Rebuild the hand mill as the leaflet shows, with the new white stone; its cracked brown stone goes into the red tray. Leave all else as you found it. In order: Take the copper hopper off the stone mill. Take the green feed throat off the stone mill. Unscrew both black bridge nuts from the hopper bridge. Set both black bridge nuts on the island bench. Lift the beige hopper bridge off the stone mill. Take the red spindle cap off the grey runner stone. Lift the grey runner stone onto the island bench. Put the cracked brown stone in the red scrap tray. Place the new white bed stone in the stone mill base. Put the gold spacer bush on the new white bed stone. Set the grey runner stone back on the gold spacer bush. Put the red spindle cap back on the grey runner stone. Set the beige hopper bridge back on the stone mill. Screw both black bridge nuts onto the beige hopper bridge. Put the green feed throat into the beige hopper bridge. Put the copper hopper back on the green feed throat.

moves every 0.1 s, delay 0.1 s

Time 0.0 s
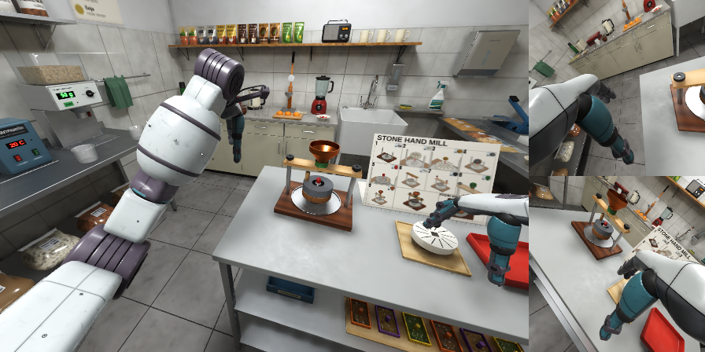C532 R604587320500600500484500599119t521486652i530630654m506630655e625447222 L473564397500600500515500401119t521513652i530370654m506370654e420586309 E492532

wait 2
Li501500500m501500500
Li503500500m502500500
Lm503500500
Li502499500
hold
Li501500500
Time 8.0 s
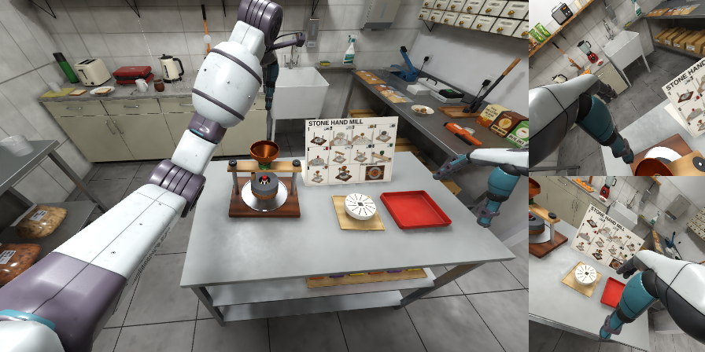C545 R617589328500600501500499600119t521486652i534630654m509630655e632453223 L500569420500600500496500400119t521512652i534372654m509371654e440588329 E501544

L493531457499511499500t500501500i500499500e441514485
L493532456498511499500e453519481
L494530458498511499500
L497528462499510499500
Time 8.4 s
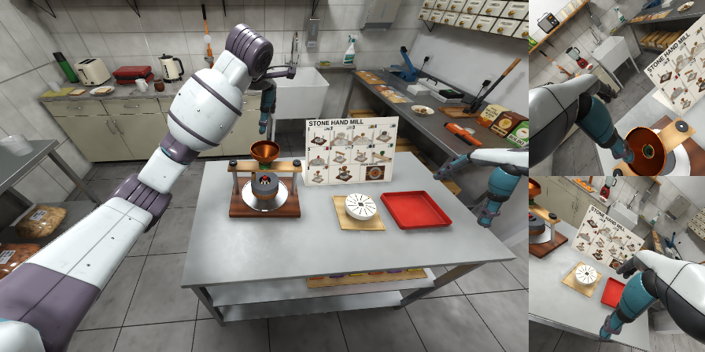C545 R618589328500600501500499600119t521486652i534630654m509630655e632453223 L497581403499600501481501402119t521512652i534371654m509371654e419596323 E501544

L498522471499507499500
L498514481498505500500
L498506491
L499503498499501500500
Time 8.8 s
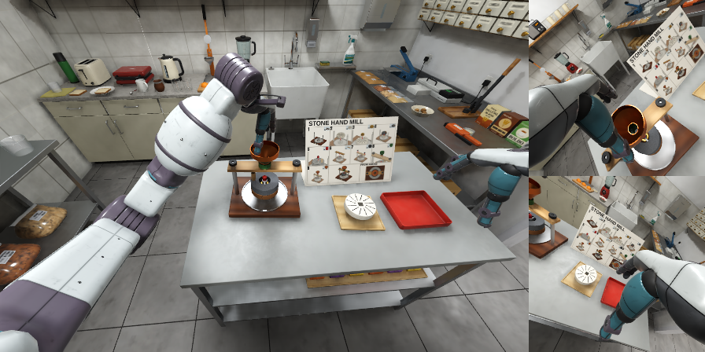C545 R617589328500600501500499600119t521486652i534630654m509630655e632453223 L496591390500600501470501405119t521512652i534372654m509371654e411605315 E501544

L500501500
hold
hold
hold
L502506503
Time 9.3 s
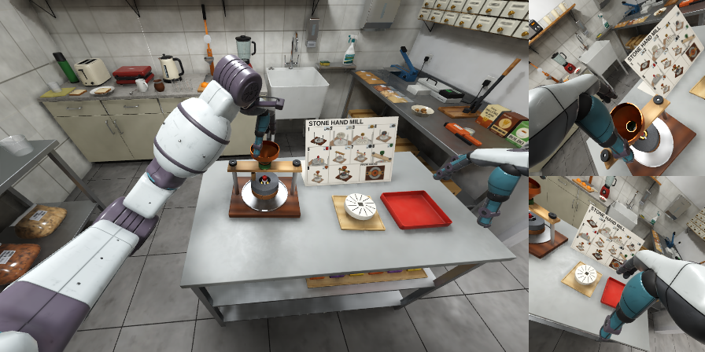C545 R617589328500600501500499600119t521486652i534630654m509630655e632453223 L496591389500600500469500405119t521512652i534372654m509371654e411605315 E501544

L504513505
L503518504
L501518502t500495501i500502500m500502500
L500516500t500492501i500505500m500505500
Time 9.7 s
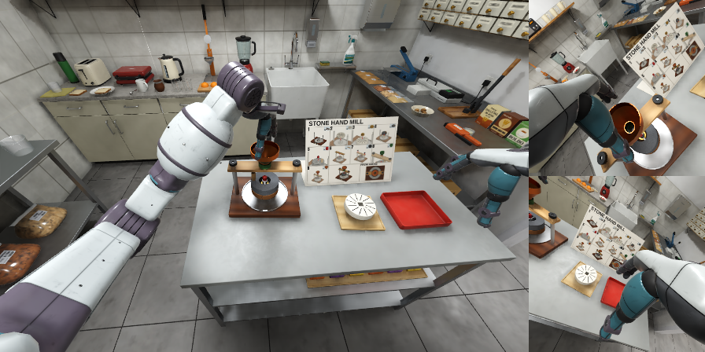C545 R617589328500600501500499600119t521486652i534630654m509630655e632453223 L497596390500600500469500405119t521512652i534372654m509371654e411607314 E501544

L500512500t500490501i500508500m500508500
L500507500t500490500i500509500m500510500
Lt500490500i500509500m500511500
Lt500502500i500501500m500505500
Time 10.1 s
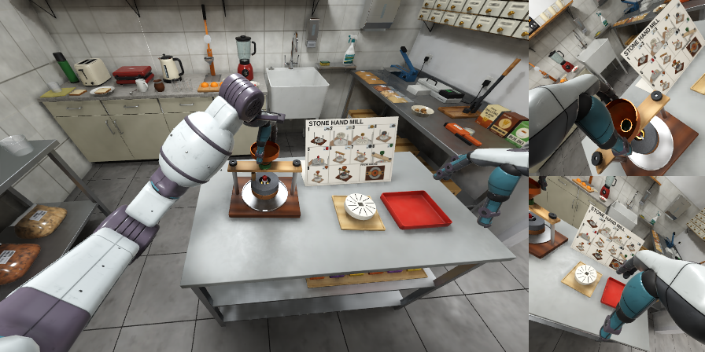C545 R617589328500600501500499600119t521486652i534630654m509630655e632453223 L497601391500600500469500405100t522501654i534381655m509380654e411610311 E501544

Lt500492501i500504501
Lt500479501i499509501m500506500
Lt501469500i499514501m500511500
Lm500512500
Re503502498 Lt502470499i499516501m500514499
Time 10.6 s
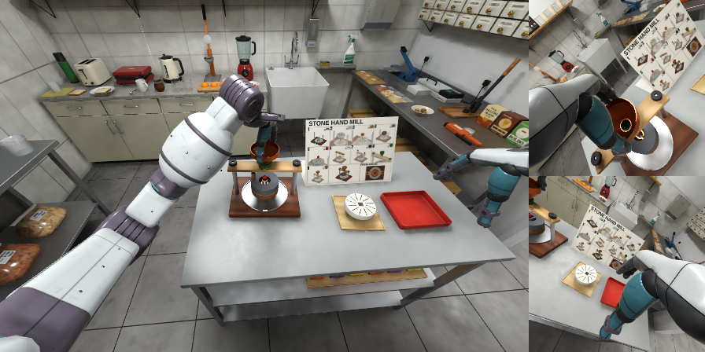C545 R617589328500600501500499600119t521486652i534630654m509630655e632453223 L497602391500600500469500405095t521498654i534383655m509383654e411610311 E501544

Re506505495
Re508508493 Lt501471499
Re509509493
Re509510492
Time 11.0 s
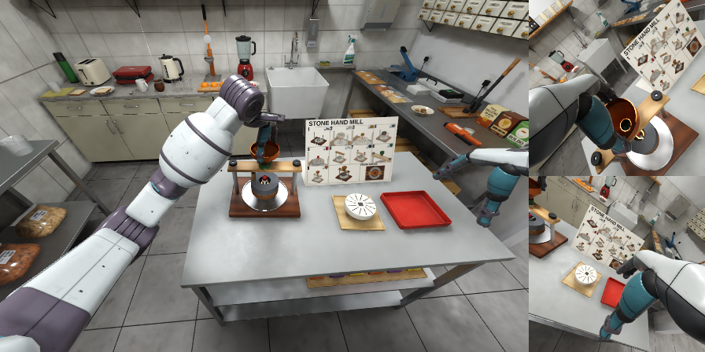C545 R617589328500600501500499600119t521486652i534630654m509630655e634455222 L497602391500600500469500405094t522498654i534383655m509383654e411610311 E501544

Re510511491
Re512513491
Re513515489
Re514517488
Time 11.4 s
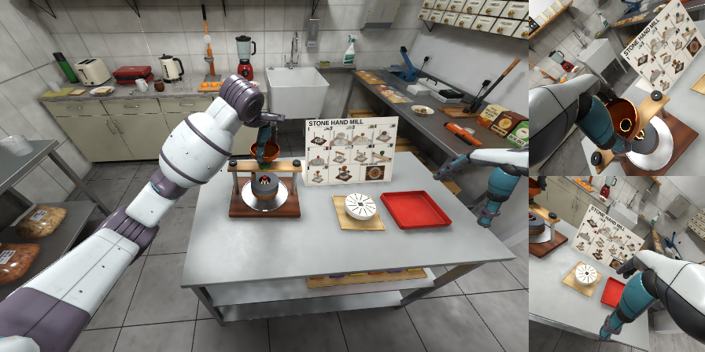C545 R618589328500600501500499600119t521486652i534630654m509630655e639460218 L497602391500600500469500405094t522498654i534384655m509383654e411610311 E501544

Re514518489
Re514519488
R499500500e516522487
Re516523488
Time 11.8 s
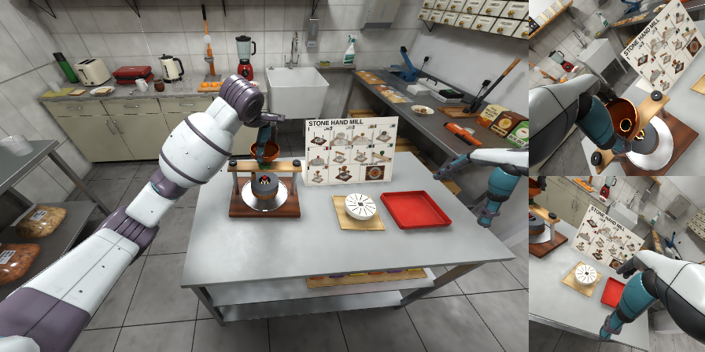C545 R618589328500600501500499600119t521486652i534630654m509630655e645467213 L497602391500600500469500405094t522498654i534384655m509383654e410610311 E501544

Re515524488
Re515525489
R500501500e514525489
Re513525490
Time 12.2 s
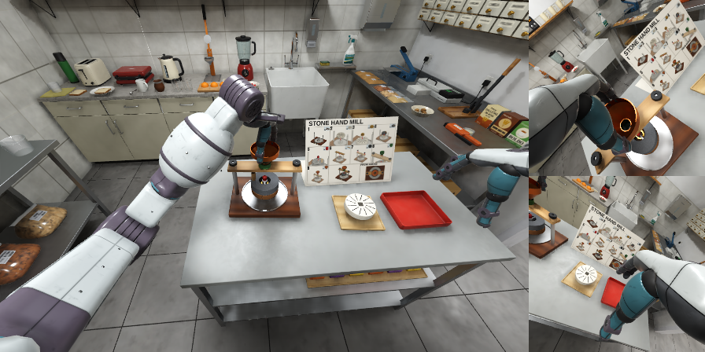C545 R617589328500600501500499600119t521486652i534630654m509630655e652478208 L497602391500600500469500405094t522498654i534384655m509383654e410610311 E501544

Re512526491
Re512526491
Re511525493
Re510524493
